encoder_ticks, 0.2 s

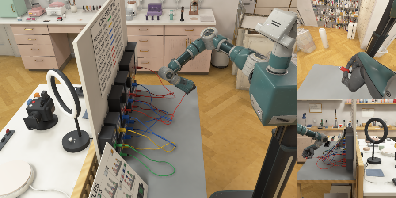R joints 102 67 -127 99 -77 110 61, 329 -417 92, -19 -49 -85, -93 36 0, 0, tips 18 36 106, 18 57 108, 7 45 63, -10 43 56, -22 42 51. Torso joints 732. Base. Camera 577 899 972, 0 -81 -58, -100 3 -3
3210,2810,607,3176,1178,3297,2747,0,18,36,106,18,57,108,7,45,63,-10,43,56,-22,42,51,732,0,0,2048

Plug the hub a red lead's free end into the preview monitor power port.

3221,2802,613,3186,1114,3322,2659,0,19,48,99,21,44,100,7,46,61,-10,43,56,-21,41,51,733,0,0,2048
